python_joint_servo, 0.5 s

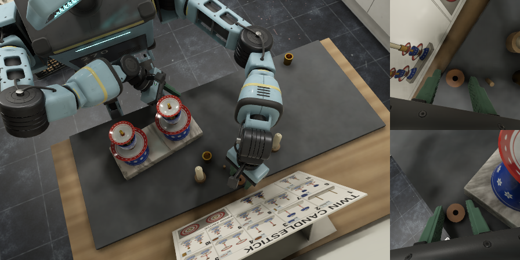R joints 138 -2 -111 126 -136 54 90, 331 144 33, 32 56 -77, 87 -49 1, 39. L joints 114 30 -77 63 -94 87 -38, 665 228 31, 6 -16 -99, -94 -35 0, 48. Torso joints 339. Base. Camera 886 70 916, -43 9 -90, 37 92 -8
right.servo_j([2.403, -0.033, -1.944, 2.206, -2.365, 0.943, 1.563])
right.gripper.move(0.039)
left.servo_j([1.990, 0.530, -1.349, 1.098, -1.641, 1.522, -0.665])
left.gripper.move(0.048)
torso.move(0.339)
base.move(0.000, 0.000, 0.000)

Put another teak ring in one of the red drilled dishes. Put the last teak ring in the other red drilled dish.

right.servo_j([2.401, -0.034, -1.945, 2.205, -2.367, 0.943, 1.563])
right.gripper.move(0.001)
left.servo_j([1.989, 0.530, -1.349, 1.098, -1.642, 1.521, -0.665])
left.gripper.move(0.000)
